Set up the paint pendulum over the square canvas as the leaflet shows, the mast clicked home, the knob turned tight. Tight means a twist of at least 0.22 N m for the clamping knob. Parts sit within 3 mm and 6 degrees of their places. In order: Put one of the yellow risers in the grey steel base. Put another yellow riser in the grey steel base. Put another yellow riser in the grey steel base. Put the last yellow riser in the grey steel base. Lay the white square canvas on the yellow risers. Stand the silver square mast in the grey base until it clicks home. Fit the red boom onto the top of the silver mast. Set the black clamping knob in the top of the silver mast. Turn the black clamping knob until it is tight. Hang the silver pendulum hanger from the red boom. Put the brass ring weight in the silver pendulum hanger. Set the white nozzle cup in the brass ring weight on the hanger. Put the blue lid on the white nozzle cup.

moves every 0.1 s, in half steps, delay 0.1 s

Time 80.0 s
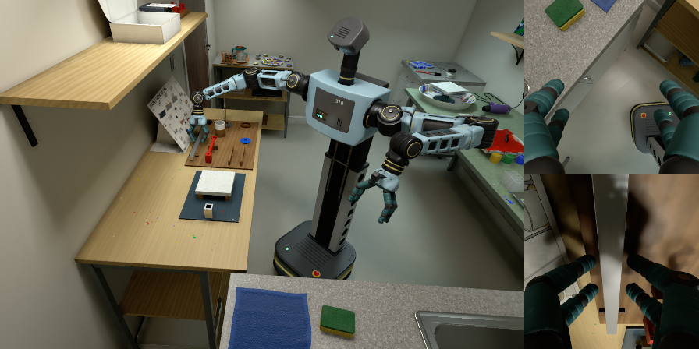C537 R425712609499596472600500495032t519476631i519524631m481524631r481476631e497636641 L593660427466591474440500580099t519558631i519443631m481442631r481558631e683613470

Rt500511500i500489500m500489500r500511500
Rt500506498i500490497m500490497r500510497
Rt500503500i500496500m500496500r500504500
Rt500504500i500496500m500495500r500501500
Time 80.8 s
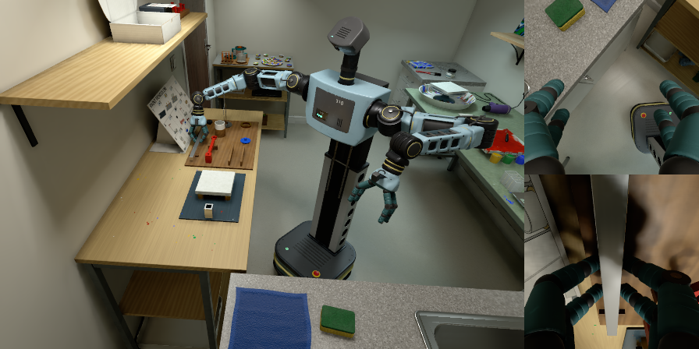C537 R425712609499596472600500495014t519485630i519515630m481515630r481485630e497637641 L593660427467591474440500580099t519558631i519443631m481442631r481558631e683613470

hold
Rt500523488
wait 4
R504496498
hold
hold
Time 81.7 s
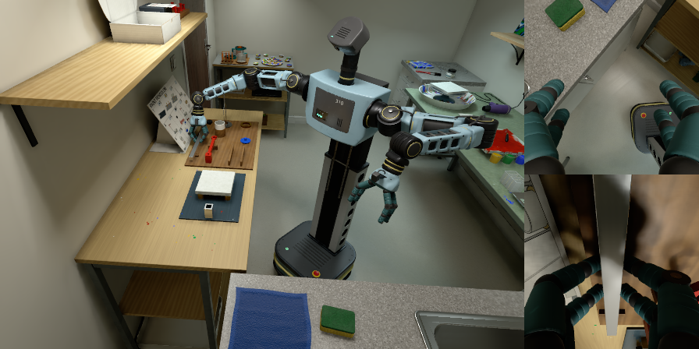C537 R425712609499596472600500495013t519486629i519515630m481515630r481485630e497636641 L593660427467591474440501580099t519558631i519443631m481442631r481558631e683613470

hold
R504484500
R502466500
R502432500
R504402500
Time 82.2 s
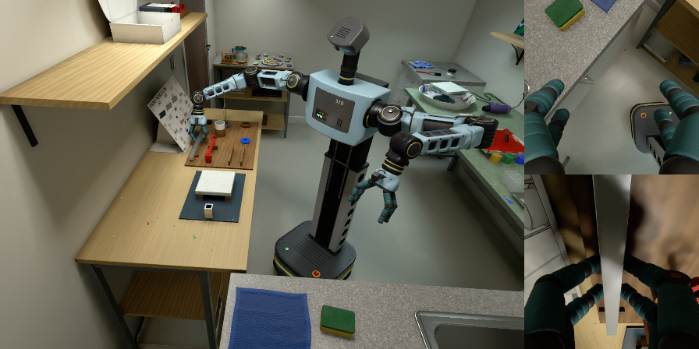C537 R425710609498596473600500495013t519486629i519515630m481515630r481485630e497634642 L593660427467591474440501580099t519558631i519443631m481442631r481558631e683613470

R506374498500498500500
R507364489498494502500
R512384471493482509500
R516418451489468513500
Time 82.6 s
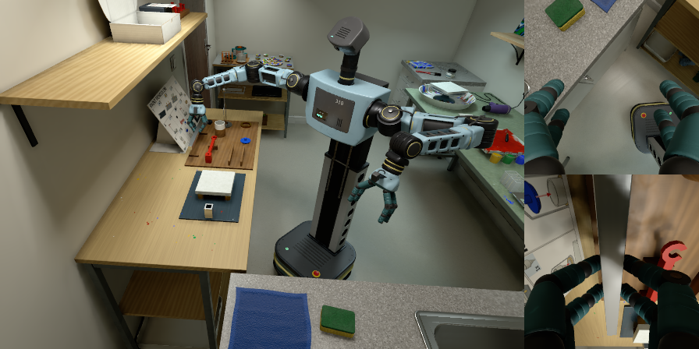C537 R425691608498596472600501497013t519486629i519515630m481515630r481486630e499626645 L593660427467591474440501580099t519558631i519443631m481442631r481558631e683613470

R519450434487458517500
R520470428486454519500
R520478426486454521500
R520482428486454521500
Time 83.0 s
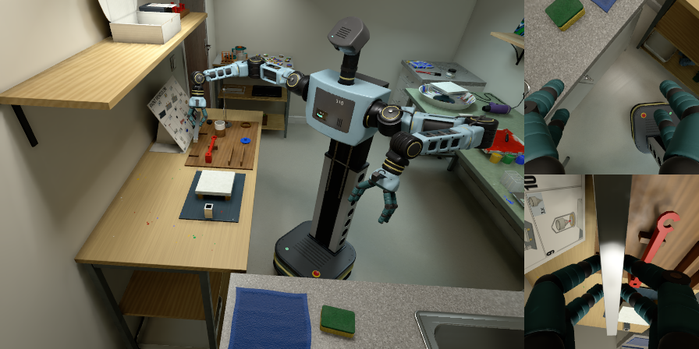C537 R428682597496594465598511518013t519486629i519515630m481515630r481486630e500623646 L593660427467591474440501580099t519558631i519443631m481442631r481558631e683613470

R520482428486454521500
R520484428486454521500
R522484426486456523500
R522484426486456523500
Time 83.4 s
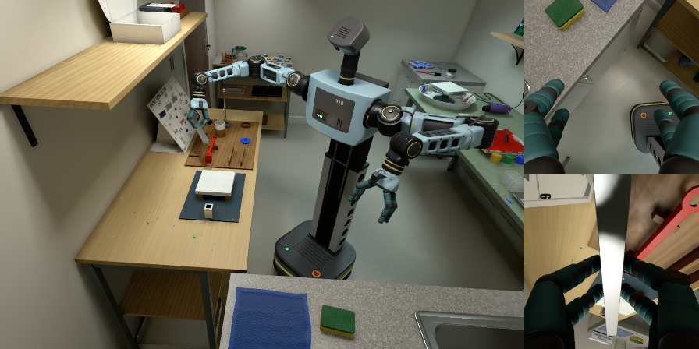C537 R431680585495590457588524541013t519486629i519515630m481515630r481486630e500624646 L593660427467591474440501580099t519558631i519443631m481442631r481558631e683613470

R522482426486458525500
R520482426486458527500
R520482426486458529500i500463475m500463474r500535477
R520482426487460533500
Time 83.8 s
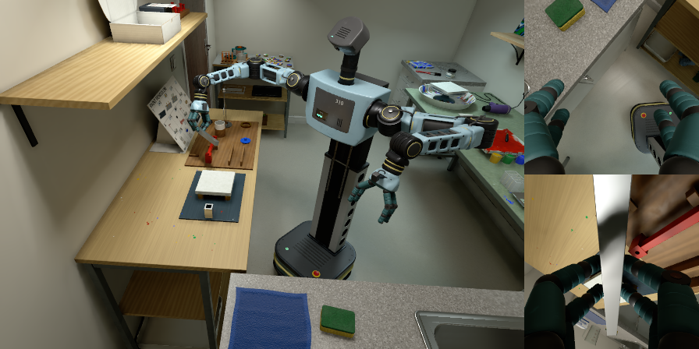C537 R434678573494586449571539558013t519486629i519515630m481515630r481486630e499625645 L593660427467591474440500580099t519558631i519443631m481442631r481558631e683613470

R520482426489462533500
R522482426489462535500
R522482428489464535500
R522482428489464537500
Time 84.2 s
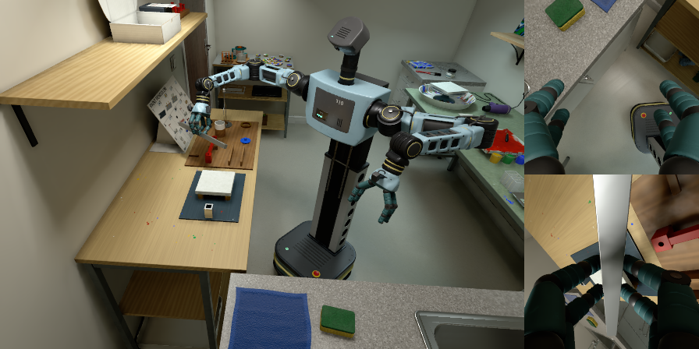C537 R437675561491581442549554569013t519486629i519515630m481515630r481485630e498627644 L593660427467591474440501580099t519558631i519443631m481442631r481558631e683613470

R520482428489464537500
R520484426487464537500
R520484428487464537500
R522484428487464535500
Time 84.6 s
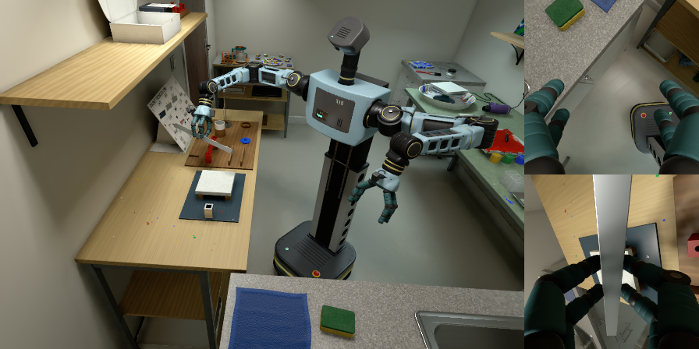C537 R440673549487575435522566572013t519486629i519515630m481515630r481485630e497631642 L593661427467591474440500580099t519558631i519443631m481442631r481558631e683613470

R520482428489464535500
R520482426489464537500t500522489r500535478
R520484426489464537500
R520484428489466537500
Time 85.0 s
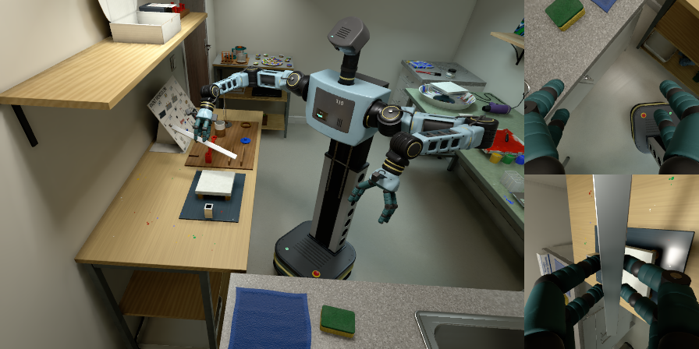C537 R443670537487568428493572569013t519486629i519515630m481515630r481485630e495636638 L593661427467591474440500580099t519558631i519443631m481442631r481558631e683613470

R520484428489466537500
R520484428489466537500
R520484428489464537500
R520484428489464537500
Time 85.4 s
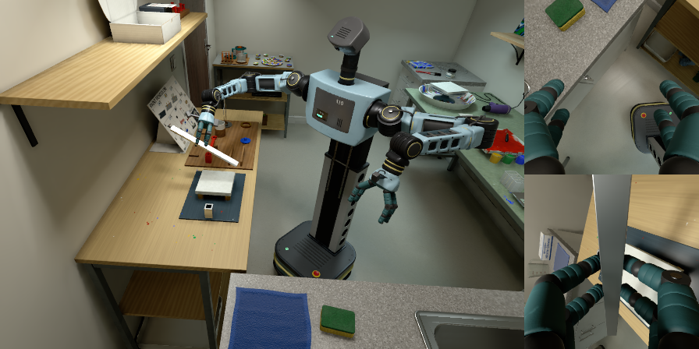C537 R446668525488561422466571561013t519486629i519515630m481515630r481485630e492643632 L593661427467591474440500580099t519558631i519443631m481442631r481558631e683613470

R520484426487466537500
R518482426487468539500
R518482426487470541500
R520482428489470541500
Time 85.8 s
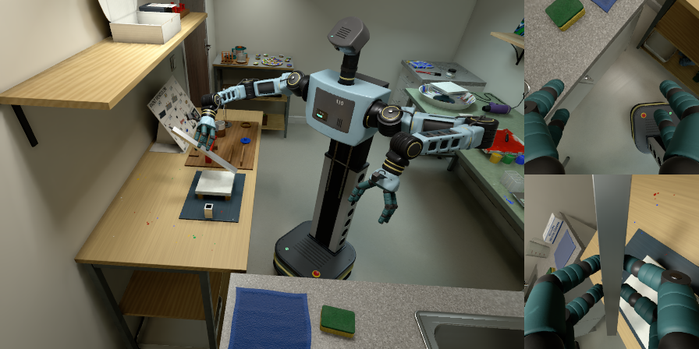C537 R448665512492554416440565547013t519486629i519515630m481515630r481485630e490648623 L593661427467591474440500580099t519558631i519443631m481442631r481558631e683613470

R520484428490472543500
R520484428488474543500
R520484428488476545500
R520484428488478545500
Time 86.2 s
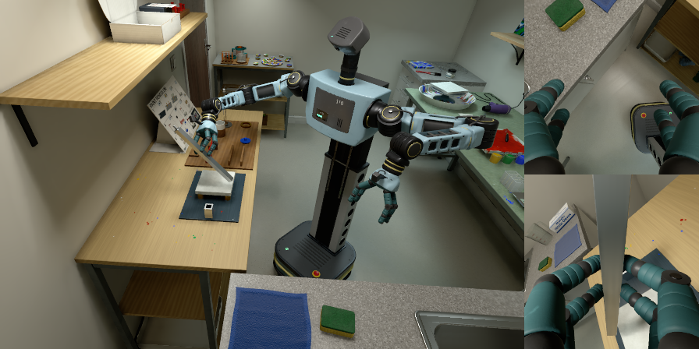C537 R451663500494546412420551532013t519486629i519515630m481515630r481485630e489653615 L593661427466591474440500580099t519558631i519443631m481442631r481558631e683613470

R520484428488480547500
R520484428486480547500
R520482428486482547500
R520484430486482545500
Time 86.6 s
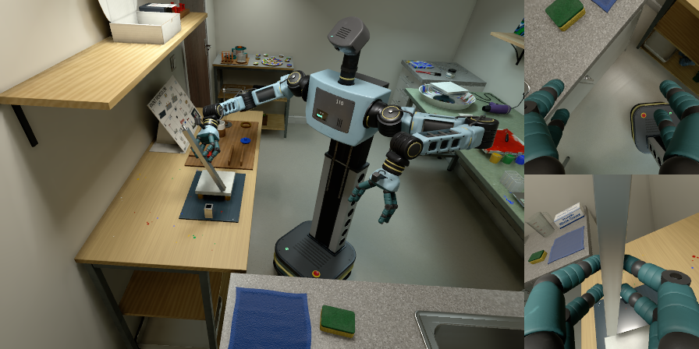C537 R454660488493538408406530519013t519486629i519515630m481515630r481485630e489656606 L593661427466591474440500580099t519558631i519443631m481442631r481558631e683613470

R519484434488482543500
R515486439489484541500
R512490453491486533500
R509492467494490523500
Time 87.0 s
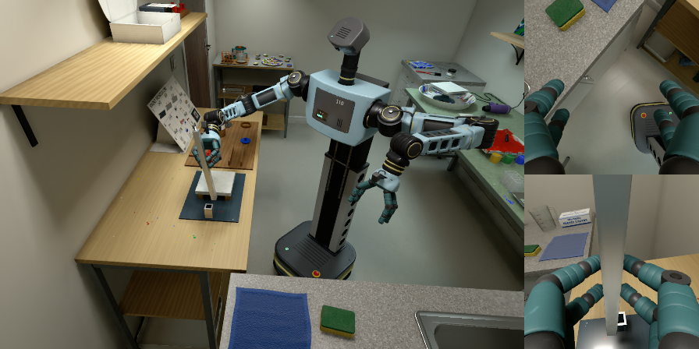C537 R457658477495530405401508508013t519486629i519515630m481515630r481485630e489657597 L593661427466591474440500580099t519558631i519443631m481442631r481558631e683613470

R507494483495494512500
hold
R502496502498500502500
hold
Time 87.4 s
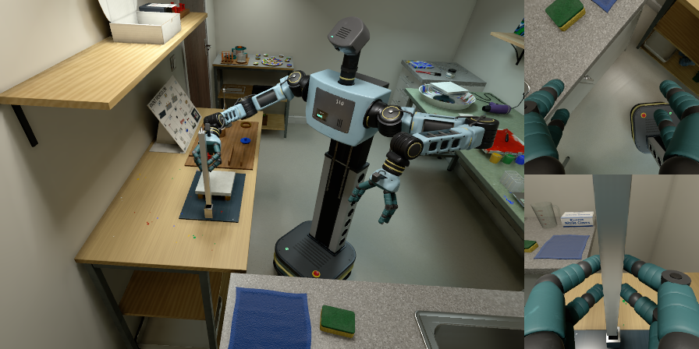C537 R458658473496528404400500504013t519486629i519515630m481515630r481485630e489658595 L593661427466591474440500580099t519558631i519443631m481442631r481558631e683613470

hold
hold
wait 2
R498500504
hold
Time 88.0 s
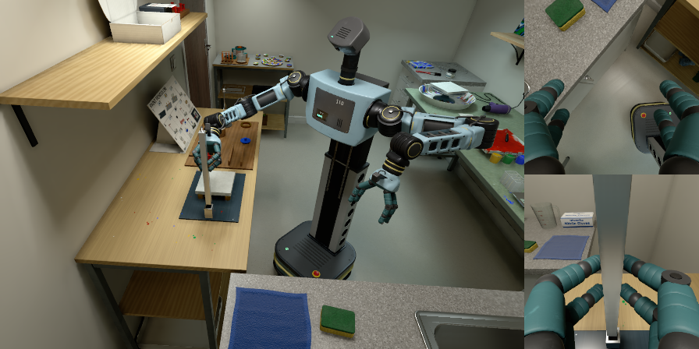C537 R458657473496528404400500504013t519486629i519515630m481515630r481485630e489658595 L593661427466591474440500580099t519558631i519443631m481442631r481558631e683613470

hold
hold
R502498504
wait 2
R500506504502500500500
R500512504
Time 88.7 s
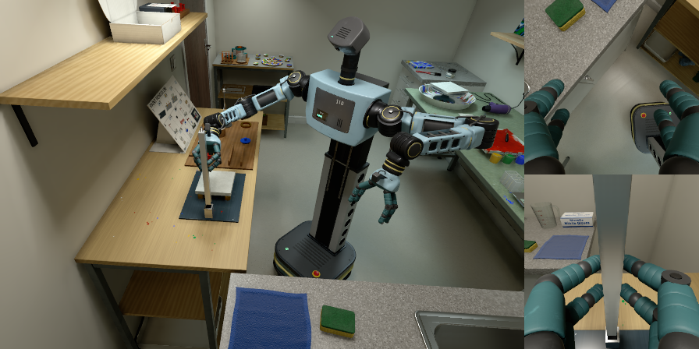C537 R458658473496528404400500505013t519486629i519515630m481515630r481485630e489658596 L593661427466591474440500580099t519558631i519443631m481442631r481558631e683613470

R500518502502500502500
R502520502
R502520502
R502518504
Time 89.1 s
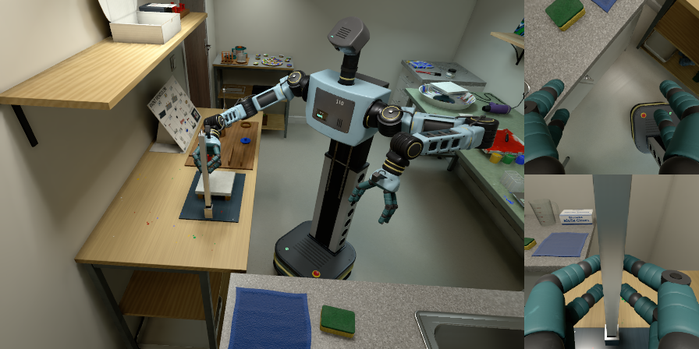C537 R458661473495529404400499505013t519486629i519515630m481515630r481485630e490659596 L593661427466591474440500580099t519558631i519443631m481442631r481558631e683613470

R502516504
R502512504
R502508502
hold
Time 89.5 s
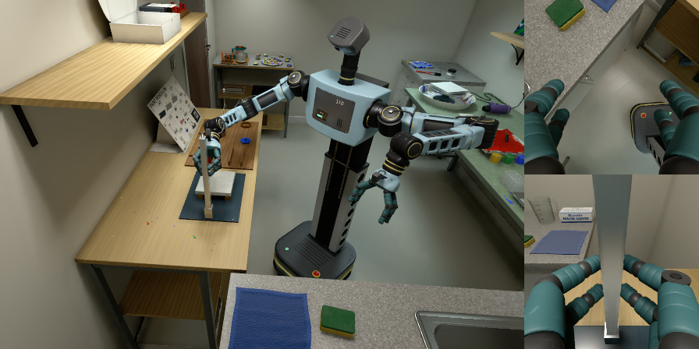C537 R458664473495529404400499504013t519486629i519515630m481515630r481485630e490660596 L593661427466591474440500580099t519558631i519443631m481442631r481558631e683613470

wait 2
R500498504
Rt500521490i500463474m500462473
R500504504
R500514504
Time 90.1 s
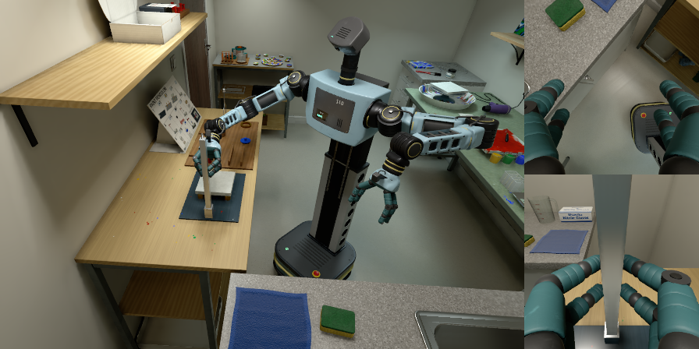C537 R458664473496529404400499504013t519485630i519515630m481515630r481485630e491660596 L593661427466591474440500580099t519558631i519443631m481442631r481558631e683613470

R500528502
R500542502
R500548502
R502544504
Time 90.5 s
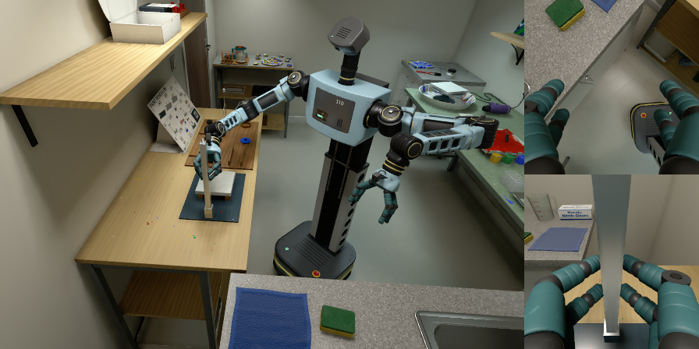C537 R458670473496529404400499504013t519485630i519515630m481514630r481485630e492662596 L593661427466591474440500580099t519558631i519443631m481442631r481558631e683613470

R500534504
R502526504
R502520504
R500516502
